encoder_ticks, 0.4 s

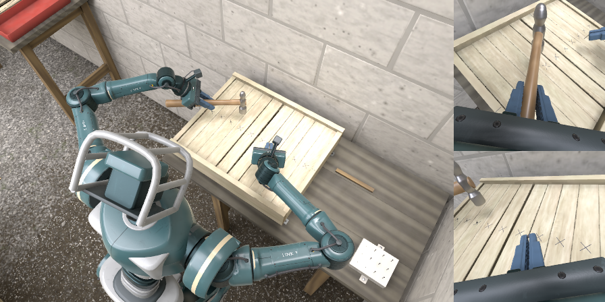R joints 89 49 -96 123 -142 51 67, 520 -88 180, 72 39 -57, 46 -89 -3, 3. L joints 93 62 -88 104 -77 51 -16, 532 189 215, 41 -57 -72, -82 -58 -1, 21. Torso joints 259. Base. Camera -81 -406 1287, 38 34 -86, 60 -80 -5
3064,2608,953,3444,430,2626,2814,3,3107,2754,1041,3236,1172,2624,1865,21,259,0,0,2048

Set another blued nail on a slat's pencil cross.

3070,2419,951,3319,429,2589,2801,5,3116,2758,1049,3237,1182,2629,1863,0,250,0,0,2048
